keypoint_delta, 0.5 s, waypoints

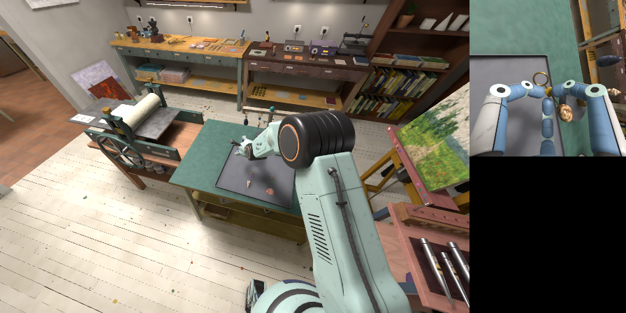R 48 649 605, -17 67 72, 80 -33 50, 13, tips 0 -14 132, 14 7 133, -13 7 133. Base. Camera 767, 0 77 64, 100 0 0

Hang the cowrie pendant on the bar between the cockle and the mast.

R526508503516438551502460523t500509494i484492487m515491487 B500500500
